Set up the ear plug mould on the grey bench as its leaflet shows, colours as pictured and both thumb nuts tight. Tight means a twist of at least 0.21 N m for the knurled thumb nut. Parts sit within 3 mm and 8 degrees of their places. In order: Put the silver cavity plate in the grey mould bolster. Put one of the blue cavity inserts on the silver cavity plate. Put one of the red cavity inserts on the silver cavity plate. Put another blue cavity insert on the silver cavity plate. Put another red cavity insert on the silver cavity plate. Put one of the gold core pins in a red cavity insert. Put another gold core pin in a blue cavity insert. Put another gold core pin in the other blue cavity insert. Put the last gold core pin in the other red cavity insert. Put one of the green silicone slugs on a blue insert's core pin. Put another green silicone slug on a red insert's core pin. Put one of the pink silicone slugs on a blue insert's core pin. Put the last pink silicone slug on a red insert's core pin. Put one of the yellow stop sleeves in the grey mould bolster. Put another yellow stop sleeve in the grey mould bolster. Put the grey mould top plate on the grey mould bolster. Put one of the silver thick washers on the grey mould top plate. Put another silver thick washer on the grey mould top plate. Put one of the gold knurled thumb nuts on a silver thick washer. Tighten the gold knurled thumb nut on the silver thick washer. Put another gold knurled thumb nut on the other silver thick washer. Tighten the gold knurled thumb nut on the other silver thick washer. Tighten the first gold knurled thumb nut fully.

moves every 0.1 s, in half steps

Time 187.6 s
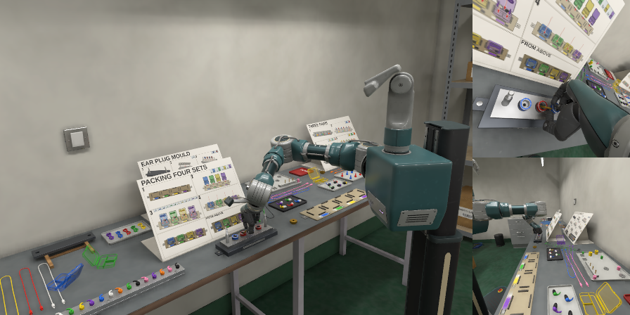C516 R506657541500600500474500597006t517532607i518563608m506543574r490540566l478539559e546590590

hold
Rt500504500i500495500
hold
hold
Rt500502500i501495500
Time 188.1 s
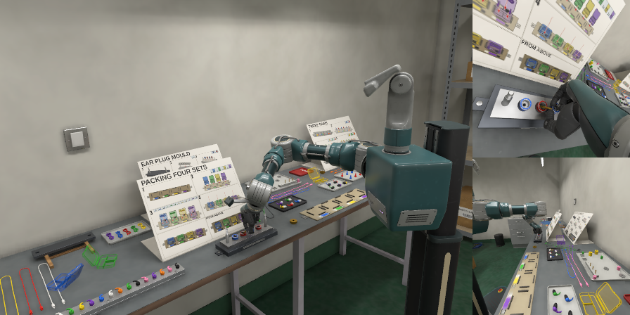C516 R506657541500600500474500597001t517535607i518559608m506543574r490540566l478539559e546590590

Ri501495500
Rt500502500i501495500
Ri500496499
Rt500503499
Rt500504500
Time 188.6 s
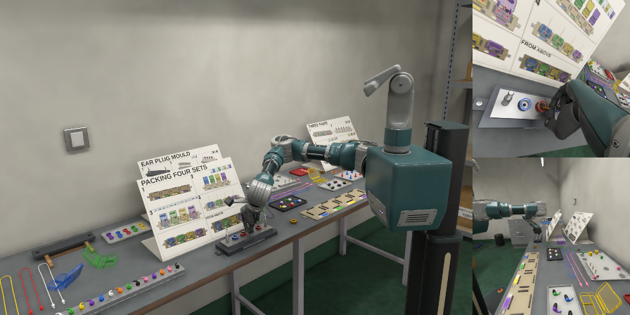C516 R506657541500600500474500597000t517538607i519553608m506543574r490540566l478539559e546590590

Rt500501499i500498499
Rt501502498i501496498m500500498r500500498l501501499
Rt501504496i501494496m500500497r500500497l501501497
Rm500500497
Rt500505498i501494497m500500497r500500497l501500497
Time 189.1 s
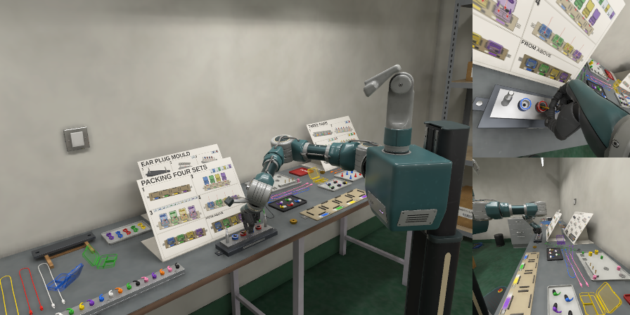C516 R506657541500600500474500597000t518538605i519552607m507543571r490540563l479539556e546590590

Rm500500497r500500497
Ri501495498m500500497l500500498
Rt501503499i501497499m500500497r500500497l500500498
Rt501502499i501498499m500500497r500501498l500501498
Rm500501498
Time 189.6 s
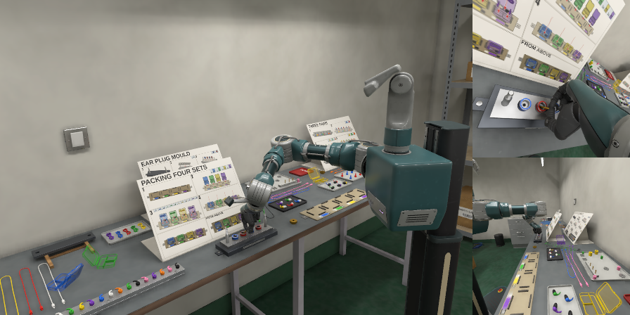C516 R506657541500600500474500597000t518538606i520552608m507544566r490540559l479540553e546590590

Rm500501500r500502499l500501500
Ri500497498
hold
hold
R500496496t500503499
R495492496m500500499e498488496
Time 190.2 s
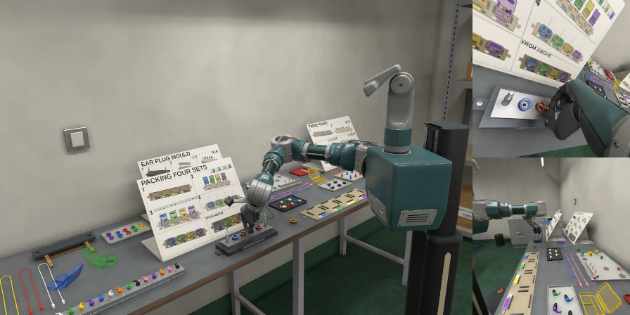C516 R506657541500600500474500597000t518538606i519552608m507545566r490542559l479541553e546590590

R494488497i500496498l500500499
R494488497e495476491
R493492495t501504498r500500499e495476491
R491492496t501503499i501497498e495478491
R498494496m500500501r499500500l500500501e499486498
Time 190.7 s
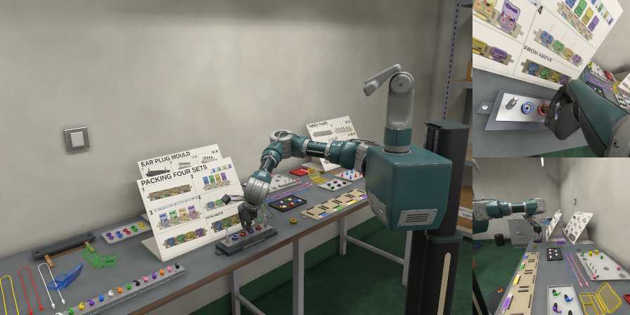C516 R503655541500600500474500597000t518538607i519552608m507545565r490542558l478541552e545585588

R504496500r500500501e502484499
R509498500e502486499
R510498502e503498505
R509496500e502500504
hold
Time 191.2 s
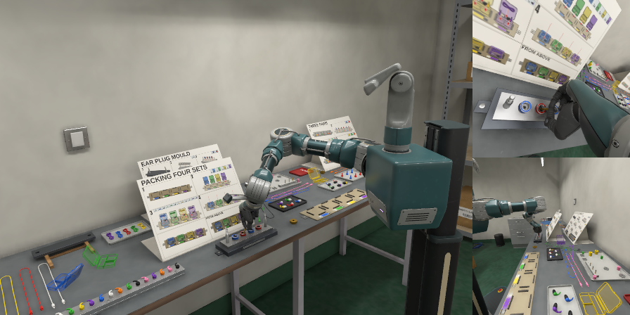C516 R505654541500600500474500596000t518538607i520552608m507545566r490542559l478541553e545582588

hold
R501498497
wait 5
R502502499
R502504499
R502504499
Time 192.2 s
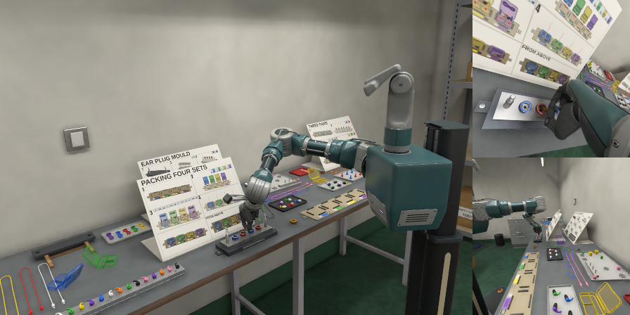C516 R505655541500600500474500596000t518538607i520552608m507545566r490542559l478541553e545582588

R501504497
hold
hold
hold
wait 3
R499498498
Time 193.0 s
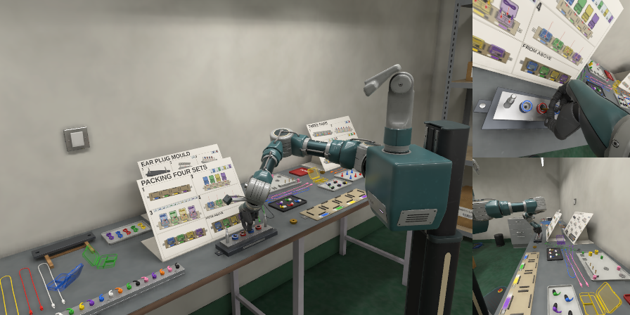C516 R505655541500600500474500597000t518538607i520552608m507545566r490542559l478541553e545583588

R496498497
R496498497
R496500497
R496502497
R496502497
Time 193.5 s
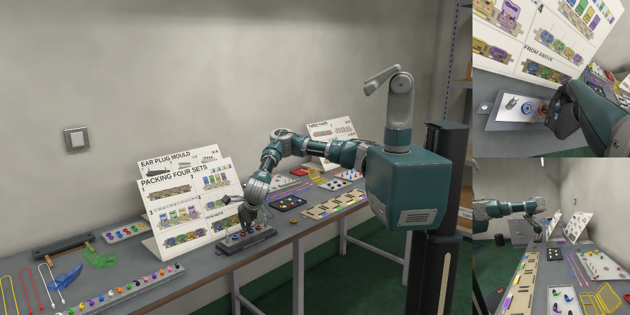C516 R503656541500600500474500597000t518538607i520552608m507545566r490542559l478541553e544583587

R498502496
R498502496
R498504496
R498504496
R499502498
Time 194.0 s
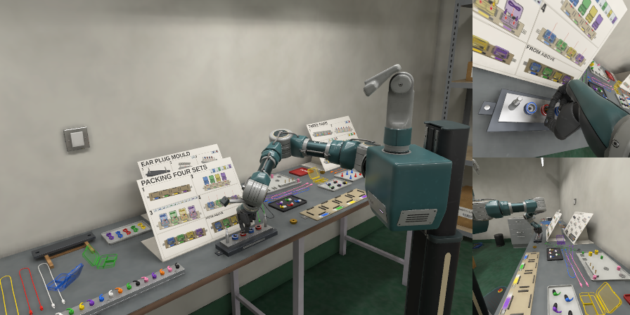C516 R502657540500600500474500597000t518538607i520552608m507545566r490542559l478541553e544584586

hold
hold
hold
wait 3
Rt500501499i500499499
Rt500499500i500499500
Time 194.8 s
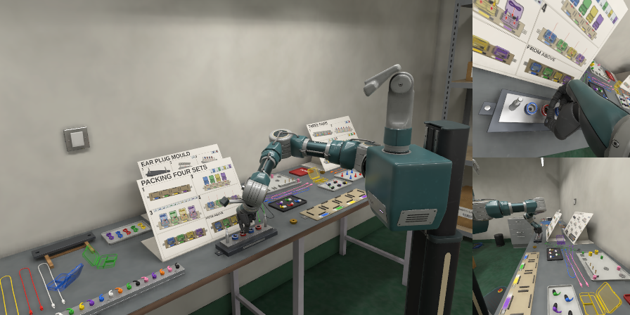C516 R502657540500600500474500597000t518538607i520552608m507545566r490542559l478541553e544584586

Ri500501500
Rt500498500i500502500
Rt500495500i499508500m500499503r500500502l500500502
Rt500493500i499510500m500499505r500500503l501499504
Rt500495500i499508500m500500505r499501503
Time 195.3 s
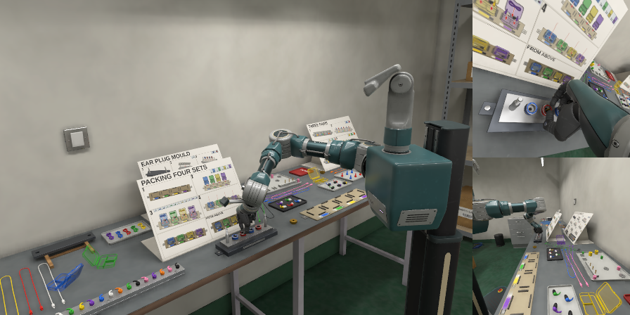C516 R502657540500600500474500597005t518532607i519560608m507543570r490542561l478540556e544584586

Rt500498500i499504500m500500504r500500502l501499503
Rm499500503r500500502l500500502
hold
Rr500500502l500500501
Rm500500501r500499501
R504494498r500499501
R504484498r500499501l500500501
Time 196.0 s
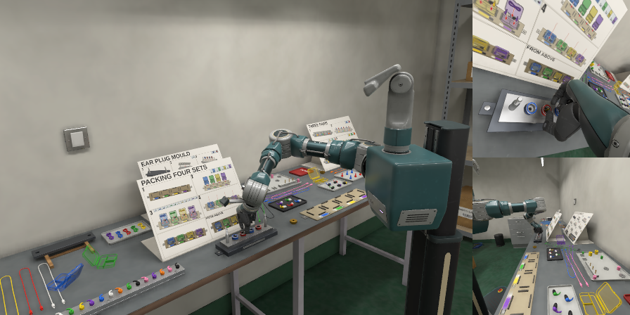C516 R502656540500600500474500597007t518531607i518562608m506543574r490541565l479539559e544584586

R502472499
R501464497r500499501e504478503
R501470497e503474501
R504484498e501482497
hold
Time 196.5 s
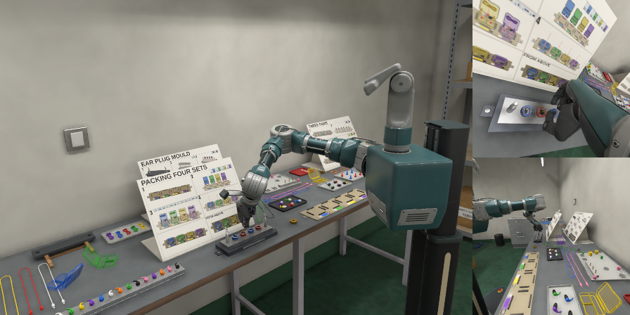C516 R502650540500600500474500596007t518531607i518562608m506543574r490540566l478539560e544579587

hold
hold
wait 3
R503474496e504472498
R509450491e505454493
R533446467501496502500e501470493
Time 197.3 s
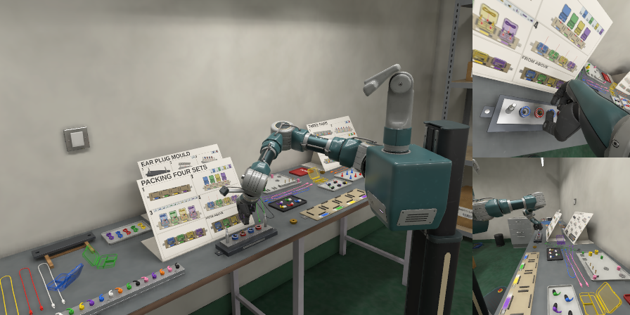C516 R502646540500600500474500597007t518531607i518562608m506543574r490540566l478539560e545574586

R558464456500494500500e498488492
R567482499500492500500
R562494558500490500500
R553500601500490500500
R545500612499492498500
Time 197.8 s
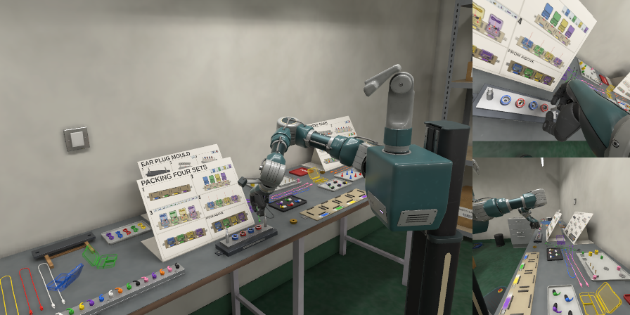C516 R516641546499600500467500594007t518531607i518562608m506543574r490540566l478539560e554573597

R539500610502494499500e601512594
R539500608502494499500e611518587
R539500608500492500500e622528578
R538500611500492500500
R538500611500492500500
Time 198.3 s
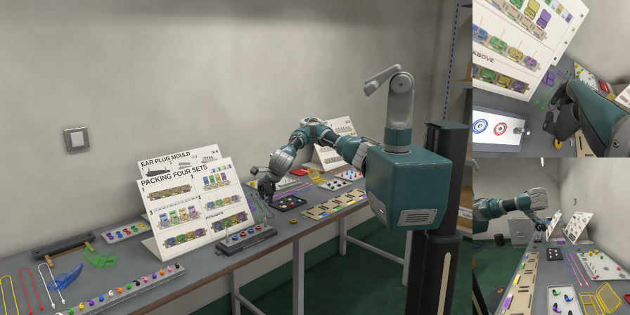C516 R525641575500600499461501592007t518531607i518562608m506543574r490540566l478539560e583579619

R537500609502494499500
R537500609503494501500
R537500609503494501500
R538500611500492500500
R538500611500492500500e621562493
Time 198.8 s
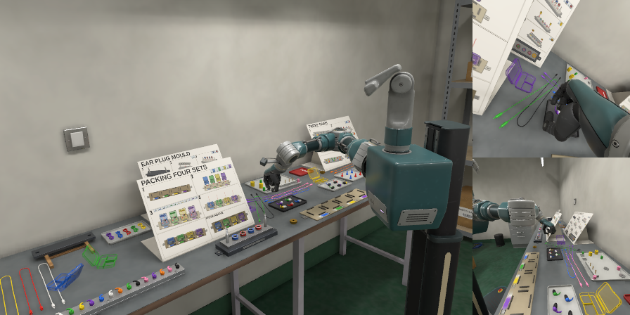C516 R534641604500600499455501589007t518531607i518562608m506543574r490540566l478539560e616593626

R538498611501492502500
R539500608501492502500
R538500611503494501500
R538500611502494499500e561530479
R537500609500492500500e552530479
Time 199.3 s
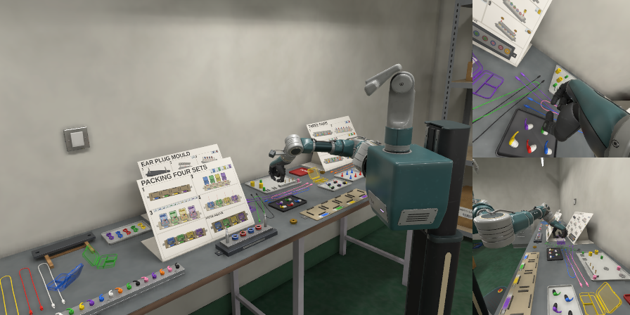C516 R543641633500600500450500586007t518531607i518562608m506543574r490540566l478539560e638604622

R537500609501492502500e544522481
R537498609501492502500e531514486
R537498609502494499500e518512491
R535500610503494501500
R535500610503492501500
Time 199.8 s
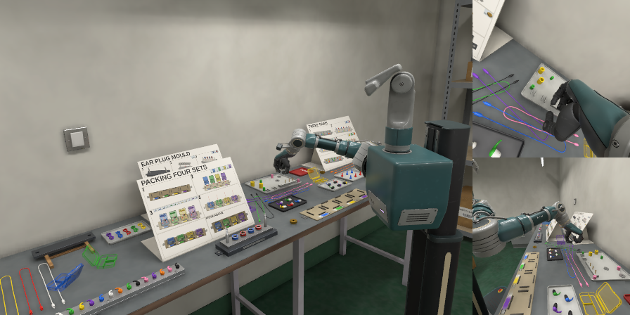C516 R552641662500600500444500583007t518531607i518562608m506543574r490540566l478539560e645608619

R535506610501492502500
R534514604500494500500e485500506
R526544581502496499500
R516572553503496501500
R508576523
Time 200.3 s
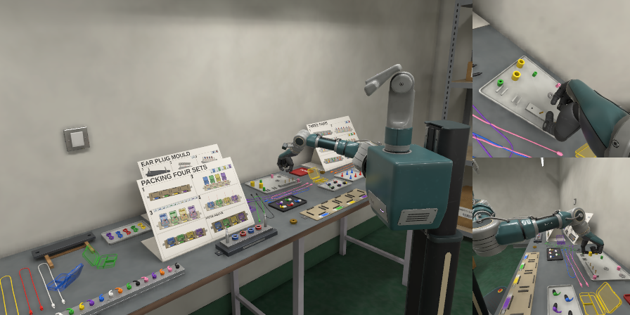C516 R559649685500600499440500580007t518531607i518563608m506543574r490540566l478539560e643608620

R503560505
R498532496
hold
R500500496
hold
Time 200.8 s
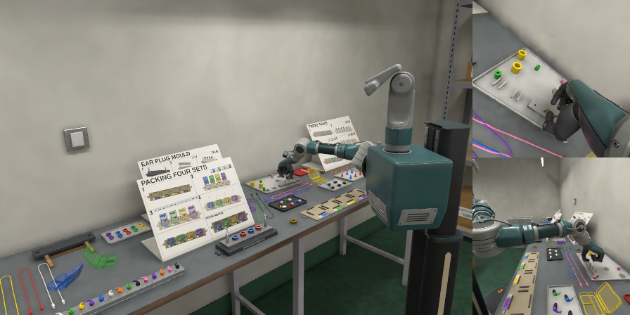C516 R560657686500600500439500579007t518531607i518563608m506543574r490540566l478539560e644609619

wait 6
R498498496
hold
hold
R499500498
hold
hold
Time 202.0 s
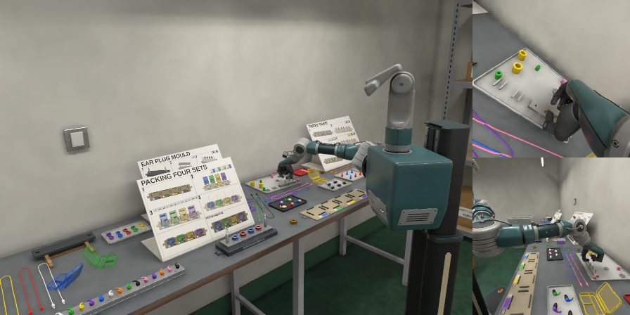C516 R559658686500600500439500580007t518531607i518563608m506543574r490540566l478539560e644608619

R503508501
R504516503499500498500e491510500
R503518501e491510500
R500514500e494504501
R501508497
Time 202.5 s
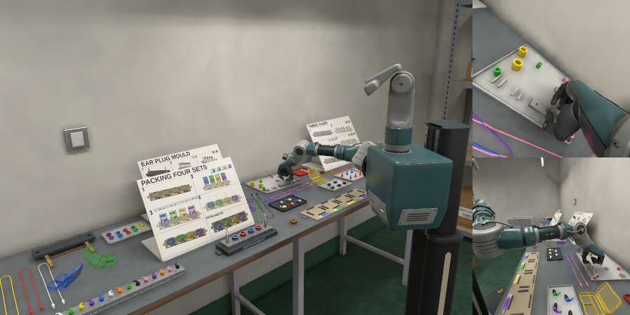C516 R560661687500600500439500580007t518531607i518563608m506543574r490540566l478539560e643610619

hold
hold
hold
Rt500505500i501495500
hold
Ri501495500
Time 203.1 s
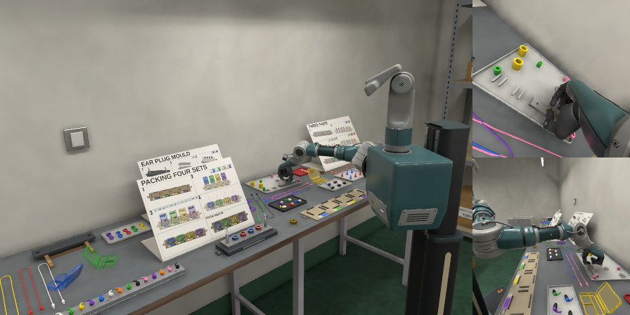C516 R560661687500600500439501580001t518535607i519558608m506543574r490540566l478539560e643610619

Rt500502500i500495500
Ri500495500
Rt500501500i500495500
Rt500502500i501496500
Rt500500499i500499500
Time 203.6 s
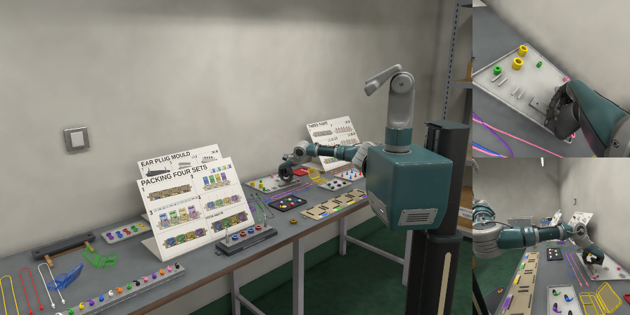C516 R560661687500600500439500580000t518537607i519553609m506543574r490540566l478539560e643610619

Rt500501498i500498498l501500499
Rt500503497i500496496m500500497r500500498l501500498
Rt501505497i501494496r500500497l501500497
Rm500500497r500500497
Rt501505498m500500497r500500497l500500497
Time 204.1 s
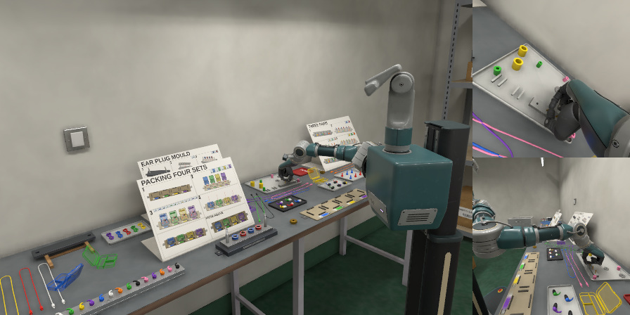C516 R560661687500600500439500580000t518537605i519552607m506544571r490540563l479539557e643610619

Rm500500497r500500497
Rm500500497r500500497l500500498
Rm500500497r500500497l500501498
hold
Rm500500497r500501497l500501498
hold
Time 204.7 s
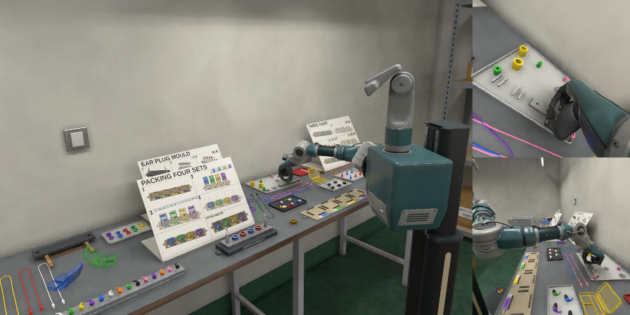C516 R560661687500600500439500580000t518537605i519552607m506544566r490540558l479541553e643610619

R501496497m500500497l500501498
R501490497m500501498r499501499
R501480497
R501472497
R501466497i501494497m500501499r500502499
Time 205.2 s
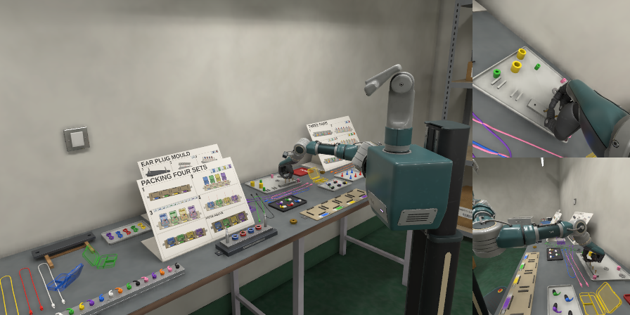C516 R560657687500600500439500580000t518537605i519552607m506545563r490541557l478542551e643609619

R501458497
R499452498
R499464498
hold
hold
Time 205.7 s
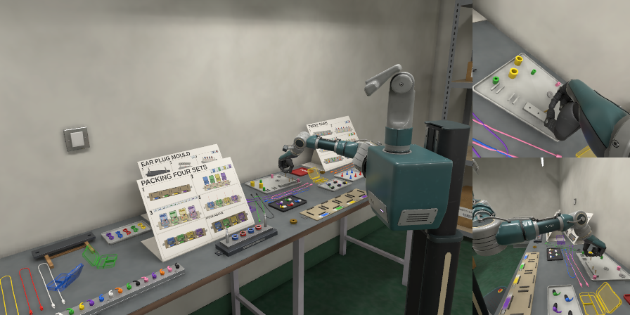C516 R560650687501600500439501580000t518537605i519551608m506545562r490543556l478542551e643607620

hold
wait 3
R501472497
R500442491e491496505
R493420470e496496502
R487420444e500498500
